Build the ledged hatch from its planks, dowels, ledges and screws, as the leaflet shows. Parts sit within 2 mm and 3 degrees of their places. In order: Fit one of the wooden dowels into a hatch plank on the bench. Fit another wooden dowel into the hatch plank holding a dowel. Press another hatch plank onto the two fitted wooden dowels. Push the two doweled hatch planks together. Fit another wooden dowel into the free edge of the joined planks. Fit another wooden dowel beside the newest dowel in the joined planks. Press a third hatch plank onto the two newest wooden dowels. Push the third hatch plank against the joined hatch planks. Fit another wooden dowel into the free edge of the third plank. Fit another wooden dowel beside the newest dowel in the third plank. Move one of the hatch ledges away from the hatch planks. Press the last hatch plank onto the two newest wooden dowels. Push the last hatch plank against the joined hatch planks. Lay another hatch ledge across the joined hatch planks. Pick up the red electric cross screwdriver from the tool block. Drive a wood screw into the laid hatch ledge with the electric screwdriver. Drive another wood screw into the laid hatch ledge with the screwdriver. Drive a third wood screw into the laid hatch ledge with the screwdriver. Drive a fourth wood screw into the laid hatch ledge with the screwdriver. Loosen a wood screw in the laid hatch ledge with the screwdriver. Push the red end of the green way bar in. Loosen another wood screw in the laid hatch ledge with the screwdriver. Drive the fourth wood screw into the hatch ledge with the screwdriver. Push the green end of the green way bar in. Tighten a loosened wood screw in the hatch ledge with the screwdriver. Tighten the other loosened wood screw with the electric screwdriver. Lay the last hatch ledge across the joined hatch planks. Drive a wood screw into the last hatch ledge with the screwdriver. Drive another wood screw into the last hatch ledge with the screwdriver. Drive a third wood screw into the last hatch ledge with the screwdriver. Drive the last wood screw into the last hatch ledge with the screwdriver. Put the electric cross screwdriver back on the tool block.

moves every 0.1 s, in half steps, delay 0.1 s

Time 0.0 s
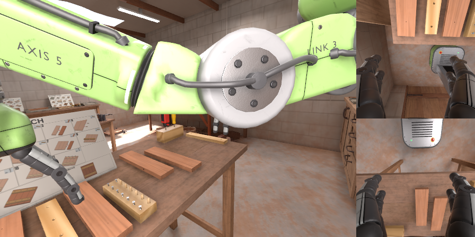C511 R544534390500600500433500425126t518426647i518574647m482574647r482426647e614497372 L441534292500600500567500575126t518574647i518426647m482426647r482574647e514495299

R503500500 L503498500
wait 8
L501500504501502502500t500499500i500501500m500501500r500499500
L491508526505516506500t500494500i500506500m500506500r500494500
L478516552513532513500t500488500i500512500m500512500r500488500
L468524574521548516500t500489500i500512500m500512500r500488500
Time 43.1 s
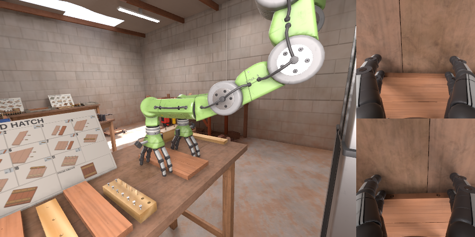C511 R503582446501600502573501432126t518426647i518574647m482574646r482427647e578506433 L469581409497600499425499566126t518574647i518426647m482426647r482573647e535506368

R492494478497524503500r500498499 L526504509503474495500r500501500
L526506515503482495500r500499500
R482494481500502503500r500501500 L524506519503496495500m500497499
R482494484500488503500m500502499 L519506520503510495500m500496499r500499500
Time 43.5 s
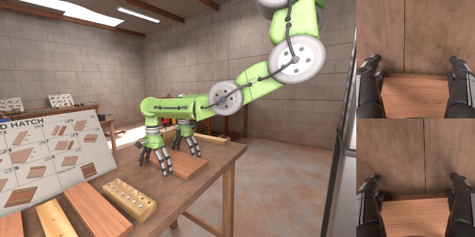C511 R504582445501600500571499430126t518426647i518574647m482572648r482424646e578506433 L469581408498600499423499564126t518574647i518426647m482428647r482575647e535507368

R483494488500480503500m500503499 L515504518503520497500
R484494490500472503500m500502499r500501501 L514504517503526497500m500496499
R484494487497472503500m500502499 L517504517502526496500m500499500
R482494481497478503500 Lm500501500
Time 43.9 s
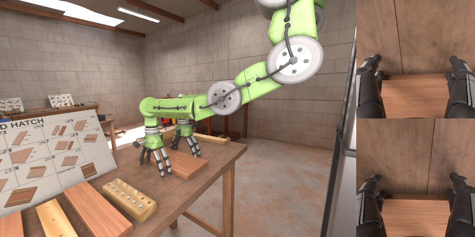C511 R503582447501600501579500438126t518426647i518574647m482575646r482427647e577505434 L468581409498600499430499572126t518574647i518426647m482424646r482572647e534506368

Rm500499500 L524504519r500502499
Rr500498499 L524504519502518496500r500503499
Rr500497498
L523504518r500504499
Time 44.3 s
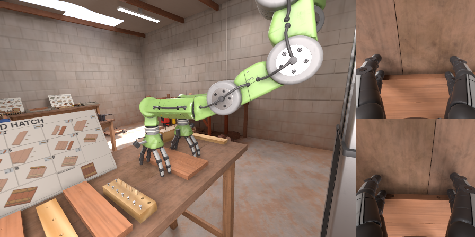C511 R503582446500600502578501437126t518426647i518574647m482574646r482428647e578506433 L468581409498600499429499570126t518574647i518426647m482426647r482572647e534506368

Rr500496498
Lr500505498
R485494482496478501500r500496499
R486494480496486501500 L521504516502514496500
R489494481497494503500r500495498 L523504515502506496500r500505498
R490494482498498501500 L522504511502500496500r500506497
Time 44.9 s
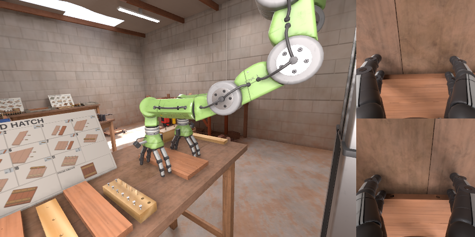C511 R503582446501600501577500436126t518426647i518574647m482574646r482427647e577506433 L469581409498600499428499569126t518574647i518426647m482426647r482572647e534506368

R493494485498500501500 L519504510502498496500
R493494488498500501500
Rm500501500 L516502510502500496500
Rr500497499 Lr500505498
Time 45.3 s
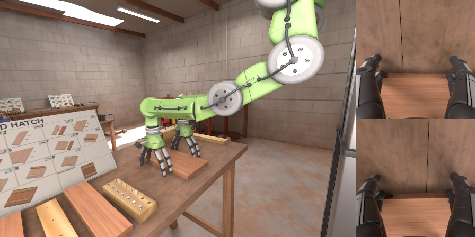C511 R503582445501600501574500433126t518426647i518574647m482573647r482425646e578506433 L469581409498600500426499567126t518574647i518426647m482427647r482574646e535507368

hold
L516502510t500497500i500503500m500502500r500499500
R496494493r500498499 L512502505t500492500i500508500m500508500r500491500
R502494499m500502499 L507502499t500489500i500512500m500511500r500487501
R505490503 L502498496t500490500i500511500m500512500r500486501
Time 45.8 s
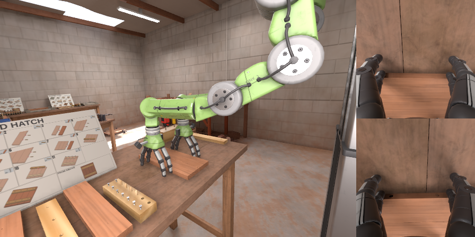C511 R503582445501600500574500433126t518426647i518574647m482573647r482425646e578506433 L470581409499600500426499567120t518568647i518432647m482429646r482572646e535507368

R508482506r500498500 L499486493t500492500i500511500m500513501r500486501
R508458506r500499500 L499458496t500494500i500511500m500512500r500488500
R504432502r500502501 L502432499t500496500i500511500m500512500r500488500
R497406497m500499501 L505406503t500495500i500511500m500511500r500488500
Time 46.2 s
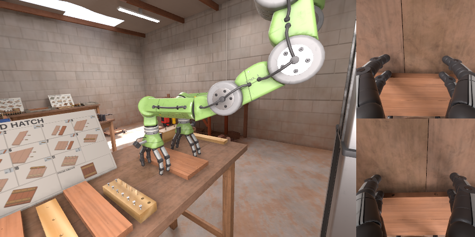C511 R504576446500600500574500433126t518426647i518574647m482575646r482423646e580505433 L469576408500600501426499567095t518557647i518446647m482445647r482555647e535505367

R496394493 L511394507t500494499i500511495m500512496r500488496
R495390491r500501500 L510390509t500492499i500511491m500512492r500488491
R492392491r500501500 L510394509t500491500i500512486m500513487r500487486
R494412492 L509412508t500491497i500512488m500512488r500488488
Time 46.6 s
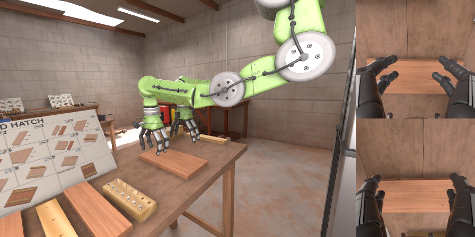C511 R503555445499600500574501433126t518426647i518574647m482574647r482426647e579498433 L470555409499600501425499567072t518549646i518461640m482461641r482539641e536497367

R496436493 L508434506t500491493i500511493m500511492r500489493
R499464496 L507464505t500491489i500510497m500510496r500490497
Lt500488487i500510499m500509499r500490499
Lt500489491i500506499r500494499
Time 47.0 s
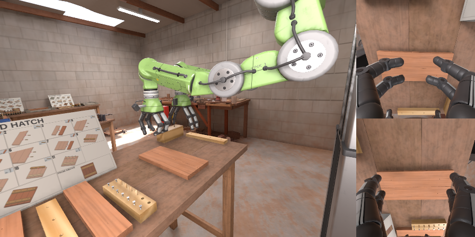C511 R501544444500600500574501433126t518426647i518574647m482574647r482426647e577494433 L471544410500600501425499567046t518536638i518475631m482474631r482525631e535493368

Lt500492495i500505500m500505500r500495500
Lt500494499i500505500m500505500r500496500
Lt500495500i500504500
Lt500493500
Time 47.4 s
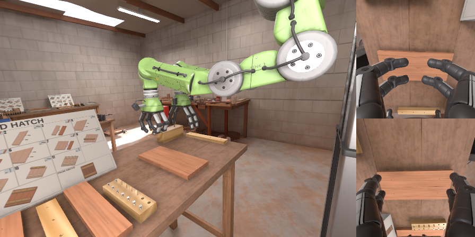C511 R501544444500600500574500433126t518426647i518574647m482574647r482426647e577494433 L471544410500600500425500567028t518525631i518482631m482481631r482518631e535493368

R503504500 L504504499t500494500r500499500
R503516500e498502501 L503516500t500495500e497516503
R503526500e498510501 L503526500t500499499i500504499m500504499r500496499e497524503
R504526502e498516501 L502524499t500495497i500510495m500510495r500490495e497522503
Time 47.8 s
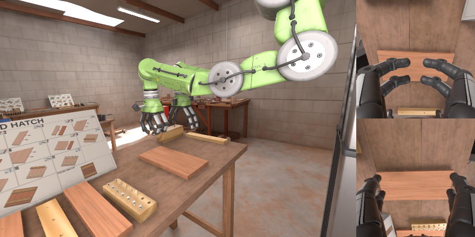C511 R501546444500600500574500433126t518426647i518574647m482574647r482426647e577495433 L471546410500600500425500567019t518519631i518483631m482483631r482517631e535496368

R503518500e498518501 L502518499t500491494i500515491m500516491r500485491e498518501
R503514500e498516501 L503514500t500490495i500513492r500487492e498516501
R503514500e496516501 L504514499t500503503i500491504m500492504r500508504e497516503
R503514500e496516501 L504514499t500506505e497516503
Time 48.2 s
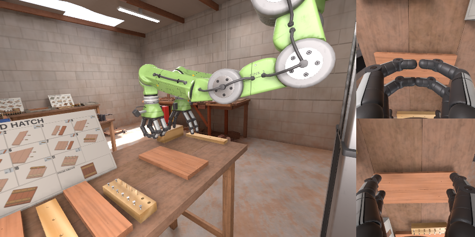C511 R501551444500600500574500433126t518426647i518574647m482574647r482426647e577498433 L471551410500600500425500567000t518510626i518496623m482494625r482506625e535500368

R503514500e496516501 L503514500m500490505e497516503
R503516500e497516500 L503516500e497518503
R503518500e497518500 L503516500r500502501e497518503
R503516500e496518501 L503514500e497518503
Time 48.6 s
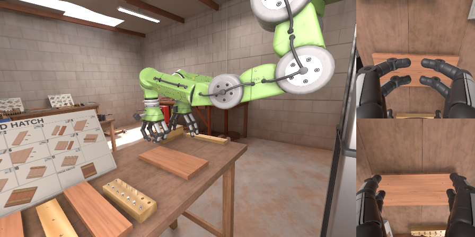C511 R501554444500600500574500433126t518426647i518574647m482574647r482426647e577502433 L471554410500600500425500567017t518517631i518483630m482484631r482516630e535503368

R503516500e496518501 L503516500e497518503
R503516500e496518501 L503518500e497518503
R504518499e497518500 L503520500e497518503
R504516499e497516500 L503516500e497518503
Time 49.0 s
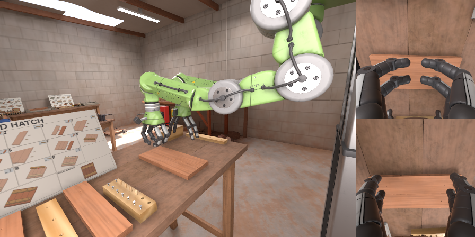C511 R501558444500600500574500433126t518426647i518574647m482574647r482426647e577506433 L471558410500600500425500567018t518517631i518483630m482483631r482517631e535507368

R502514499e496514501 L503512500e497516503
R502514499e496516501 L503514500e497516503
R503514500e496516501 L502514499e497516503
R503516500e498518501 L503516497e497518500
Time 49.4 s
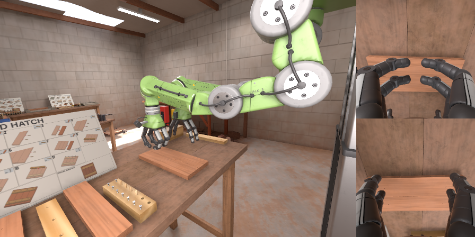C511 R501561444500600500574500433126t518426647i518574647m482574647r482426647e577508433 L471561410500600500425500567018t518517631i518483630m482483631r482517631e535509368

R503516500e497518503 L503516500e498518501
R503518500e496518501 L503518500e497518503
R503516500e498516501 L503516500e497516503
R503514500e497514503 L503512500e497514503
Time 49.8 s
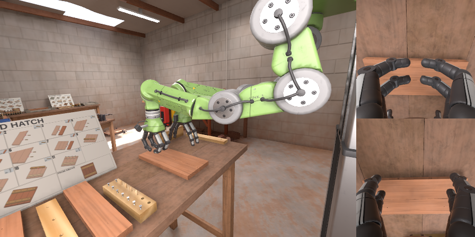C511 R501565444500600500574500433126t518426647i518574647m482574647r482426647e577513433 L471565410500600500425500567018t518517631i518483630m482483631r482517631e535514368

R503512500e498514501 L503512500e497514503
R503512500e496514501 L503512500e497516503
R503514500e496516501 L504514499e498516501
R503516500e497516500 L503514500e498516501
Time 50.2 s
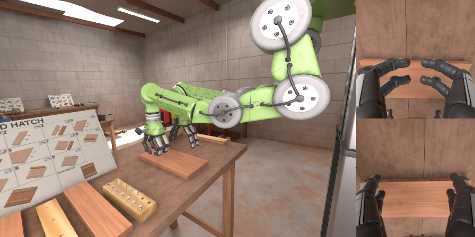C511 R501568444500600500574500433126t518426647i518574647m482574647r482426647e577516433 L471568410500600500425500567018t518517631i518483630m482483631r482517631e535517368

R503516500e498516501 L502516499e496516501
R504514499e497514500 L502514499e496516501
R503510500e496512501 L503510500e497514503
Re496510501 Le497510503
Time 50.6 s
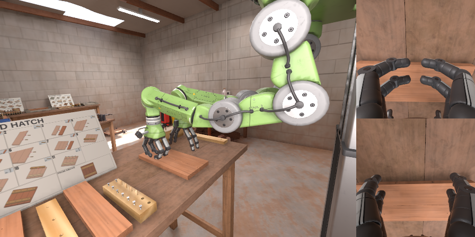C511 R502571444500600500574500433126t518426647i518574647m482574647r482426647e577519433 L471571410500600500425500567018t518517631i518483630m482483631r482517631e535520368

Re496506501 Le497506503
hold
hold
R506498501 L502498499498498501500
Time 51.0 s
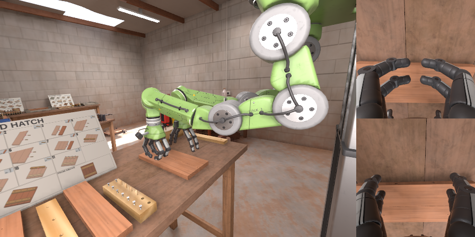C511 R501572444500600500574500433126t518426647i518574647m482574647r482426647e577520433 L471572410500600500425500567018t518517631i518483630m482483631r482517631e535521368

R512490511 L498498494497488503500
R522478526 L495498491497478503500
R534464544 L491498489495472504500
R546454558 L491498489495472504500
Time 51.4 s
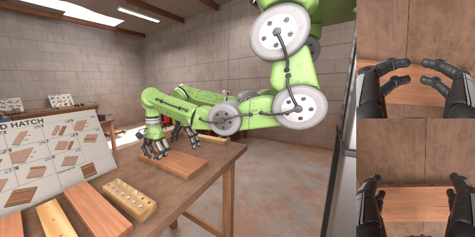C511 R504569447500600500574500433126t518426647i518574647m482574647r482426647e579519433 L470572409499600499419500559018t518517631i518483630m482483631r482517631e535521368

R553446567 L491498489495472504500
R556442573 L490496488494468502500
R557440575 L485496482493458504500
R557438575 L481498477488444505500
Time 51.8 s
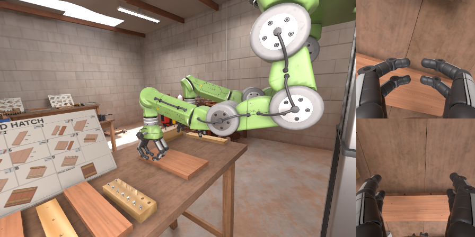C511 R514558461499600500574501433126t518426647i518574647m482574647r482426647e585515438 L468571407498600494408500539018t518517631i518483630m482483631r482517631e534522369

R557440575 L477498475485436504500
R556442573 L475496474486432502500
R550450563e512470524 L476494471484430500500
R539458550e505480522 L477496470486428499500
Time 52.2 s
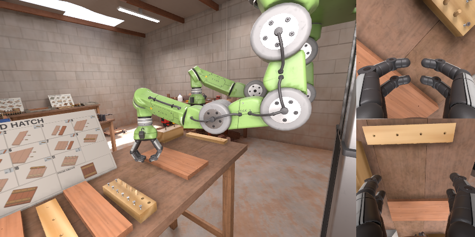C511 R525546477499600500574501433126t518426647i518574647m482574647r482426647e591507442 L463571401501599484400500494018t518517631i518483630m482483631r482517631e528521371

R528468537 L477496470486430496500
R520478525e499490508 L479496468486430496500e451466510
R513488513499500498500 L480494467486430493500
L483496467488430492500
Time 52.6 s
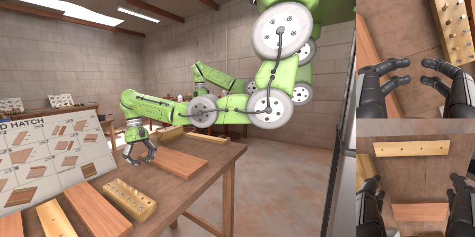C511 R530540484500600500574500433126t518426647i518574647m482574647r482426647e592504446 L458570394516596477419500441018t518517631i518483630m482483631r482517631e517514373

L486496467490430491500
L487496466491430489500
L491496464493430488500
L494496461494430487500
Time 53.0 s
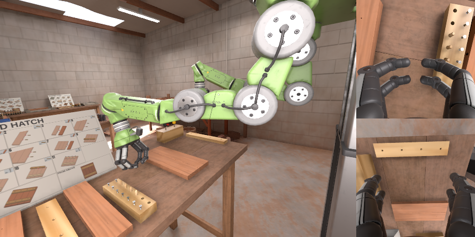C511 R530540484500600500574500433126t518426647i518574647m482574647r482426647e592504446 L455570387535592484458500409018t518517631i518483630m482483631r482517631e507510371

L499494462497430487500
L502494462500430487500
L508496460500430487500
L512496459501430486500
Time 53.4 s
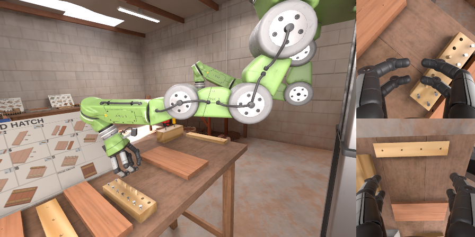C511 R530540484500600500574500433126t518426647i518574647m482574647r482426647e592504446 L455569380546589501501500400018t518517631i518483630m482483631r482517631e502507365

L517496458504430486500
L521496456506430485500
L523496455507430486500
L522496458508430488500
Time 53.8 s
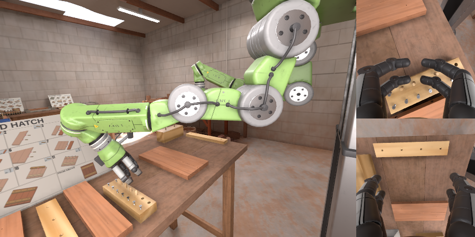C511 R530540484500600500574500433126t518426647i518574647m482574647r482426647e592504446 L458569372548583527549500413018t518517631i518483630m482483631r482517631e504507355

L522496461509434490500
L522496464509440490500
L518498472508454494500
L512498483505470496500
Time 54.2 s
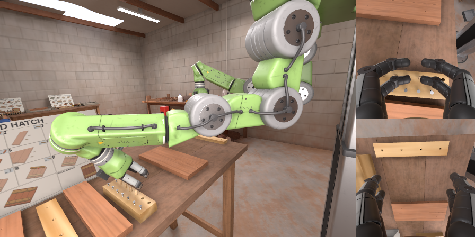C511 R530540484500600500574500433126t518426647i518574647m482574647r482426647e592504446 L462568365534578553584500446018t518517631i518483630m482483631r482517631e517515344

L506500492503484497500
hold
hold
hold
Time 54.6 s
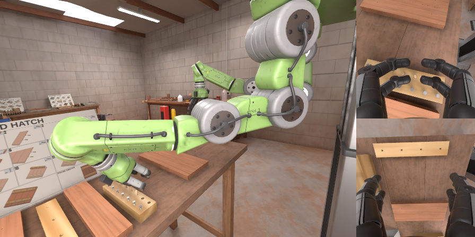C511 R530540484500600500574500433126t518426647i518574647m482574647r482426647e592504446 L462568364531577557588500453018t518517631i518483630m482483631r482517631e519517343

L504514502e498506501
L504528502e498512501
L503534500e498516501
L502526499
